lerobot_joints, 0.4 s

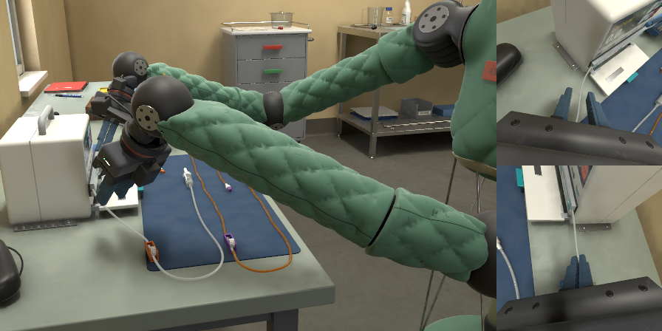R joints 37 54 -18 92 -106 76 -66, 875 -532 49, 52 35 -78, 85 -28 45, 2. L joints 63 6 -48 74 -119 77 -17, 955 -180 72, 25 -58 -78, -92 -39 0, 28. Torso joints 516. Camera 1168 621 387, -48 -81 -32, -86 51 -1
{"right_j1.pos": 36.7, "right_j2.pos": 54.1, "right_j3.pos": -17.6, "right_j4.pos": 91.9, "right_j5.pos": -106.4, "right_j6.pos": 75.6, "right_j7.pos": -65.7, "right_grip.pos": 2, "left_j1.pos": 62.8, "left_j2.pos": 6.1, "left_j3.pos": -48.0, "left_j4.pos": 74.0, "left_j5.pos": -118.9, "left_j6.pos": 76.5, "left_j7.pos": -17.5, "left_grip.pos": 25, "t1.pos": 516.5}

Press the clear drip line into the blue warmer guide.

{"right_j1.pos": 35.6, "right_j2.pos": 53.9, "right_j3.pos": -17.7, "right_j4.pos": 91.8, "right_j5.pos": -106.6, "right_j6.pos": 74.4, "right_j7.pos": -66.0, "right_grip.pos": 0, "left_j1.pos": 62.8, "left_j2.pos": 6.1, "left_j3.pos": -48.0, "left_j4.pos": 74.0, "left_j5.pos": -118.9, "left_j6.pos": 76.5, "left_j7.pos": -17.5, "left_grip.pos": 25, "t1.pos": 516.4}
